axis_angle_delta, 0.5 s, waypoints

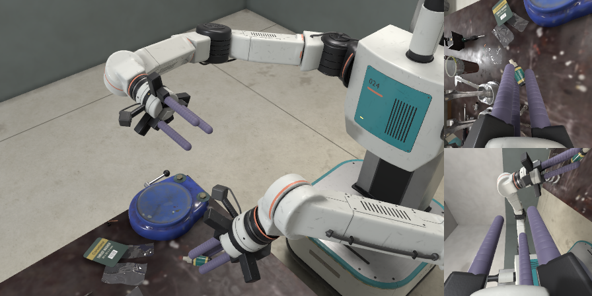R 698 -107 253, -7 99 -10, 77 -1 -64, 50. L 808 43 91, 42 -49 -77, -91 -28 -32, 23. Camera 1077 429 810, -47 -57 -68, -77 64 0

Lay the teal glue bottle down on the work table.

right position: 0.0 0.1 0.0; rotation: -0.15 0.25 0.96 0.1
left position: 1.3 -0.2 -6.8; rotation: 0.01 -0.04 1.00 6.7; gripper: 1.4
